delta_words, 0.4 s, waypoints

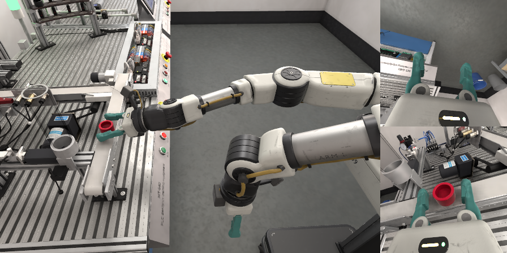R -225 457 464, -97 26 1, 1 0 100, 64. L 97 504 242, 0 100 0, 6 0 -100, 72. Camera 1384, 1 70 72, 100 -1 0

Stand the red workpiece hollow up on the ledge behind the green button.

R right 0 tipaway 0 close 40 L right 0 tipaway 0
